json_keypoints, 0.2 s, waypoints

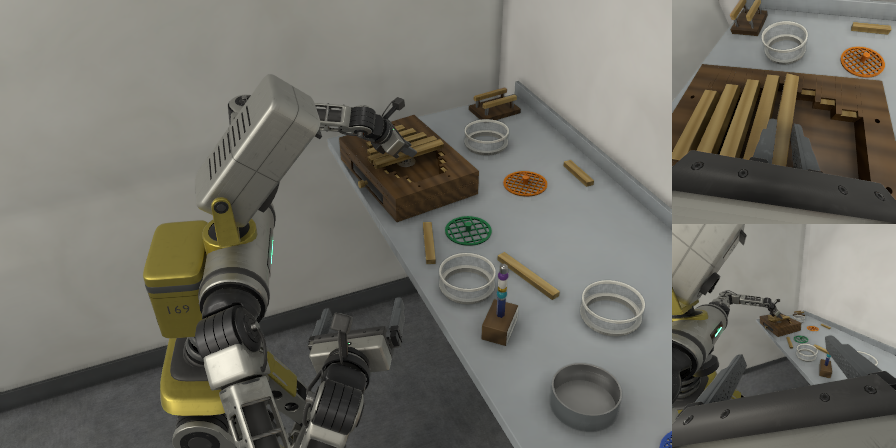R 283 -271 344, 20 97 -12, 95 -16 26, 110. L 431 579 104, 58 41 -71, 38 -90 -21, 21. Base. Camera 296 -1121 1174, -4 79 -61, 100 -2 -8
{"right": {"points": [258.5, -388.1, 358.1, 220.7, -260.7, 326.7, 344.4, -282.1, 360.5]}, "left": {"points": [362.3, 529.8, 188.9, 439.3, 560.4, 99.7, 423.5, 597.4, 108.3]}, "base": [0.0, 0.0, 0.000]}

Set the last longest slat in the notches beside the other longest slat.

{"right": {"points": [258.6, -388.1, 358.0, 220.8, -260.8, 326.7, 344.5, -282.1, 360.5]}, "left": {"points": [361.3, 530.7, 187.5, 434.9, 568.8, 100.1, 427.1, 587.0, 103.8]}, "base": [0.3, -0.1, 0.000]}
